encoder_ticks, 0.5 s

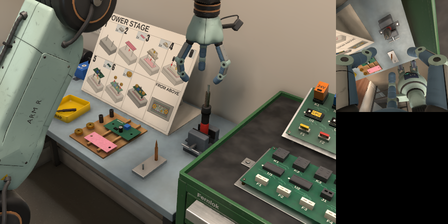R joints -12 17 69 -3 83 145, 512 105 254, 0 0 -100, -67 -74 0, 70, tips 0 -43 146, 37 21 146, -37 21 146. Torso joints 152. Base. Camera -31 -481 641, 51 67 -54, 81 -59 3
1906,2243,2830,2018,2991,3692,70,0,-43,146,37,21,146,-37,21,146,152,0,0,2048

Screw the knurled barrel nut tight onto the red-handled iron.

1904,2077,3055,2017,2936,3697,71,0,-43,146,38,22,147,-37,21,146,152,0,0,2048
